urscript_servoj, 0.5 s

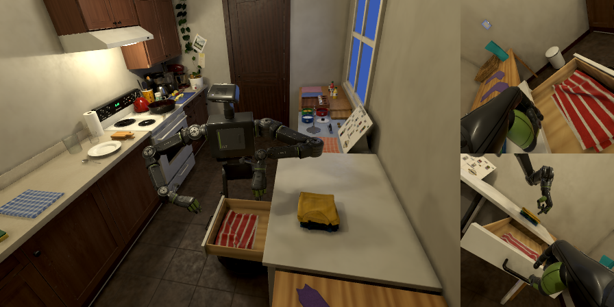R joints 37 72 -69 101 151 -41 -102, 379 -214 829, 11 48 -87, 21 85 49, 5, tips 15 32 124, 16 61 125, 7 43 74, -9 41 66, -21 39 60. L joints 78 52 -86 135 46 -80 73, 401 133 936, -1 0 -100, -98 21 1, 0, tips 21 -44 80, 18 -47 124, 6 -44 74, -10 -40 66, -23 -39 60. Torso joints 413. Base. Camera 1429 145 1795, -86 -11 -49, -6 99 -11
servoj([0.6425, 1.2559, -1.1958, 1.7569, 2.6314, -0.7211, -1.7811]) # right
rq_move(241) # right
set_thumb([0.015, 0.032, 0.124]) # right
set_index([0.016, 0.061, 0.125]) # right
set_middle([0.007, 0.043, 0.074]) # right
set_ring([-0.009, 0.041, 0.066]) # right
set_little([-0.021, 0.039, 0.060]) # right
servoj([1.3578, 0.9099, -1.4972, 2.3597, 0.8054, -1.3930, 1.2801]) # left
rq_move(255) # left
set_thumb([0.021, -0.044, 0.080]) # left
set_index([0.018, -0.047, 0.124]) # left
set_middle([0.006, -0.044, 0.074]) # left
set_ring([-0.010, -0.040, 0.066]) # left
set_little([-0.023, -0.039, 0.060]) # left
set_torso([0.413])
set_base([0.000, 0.000, 0.0000])

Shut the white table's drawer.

servoj([0.3723, 1.1071, -0.9737, 1.5621, 2.6296, -0.8557, -1.9503]) # right
rq_move(240) # right
servoj([1.3572, 0.9096, -1.4977, 2.3596, 0.8043, -1.3930, 1.2804]) # left
set_thumb([0.022, -0.045, 0.081]) # left
set_index([0.017, -0.048, 0.125]) # left
set_ring([-0.010, -0.040, 0.067]) # left
set_little([-0.022, -0.039, 0.060]) # left
set_base([0.000, 0.000, -0.0005])
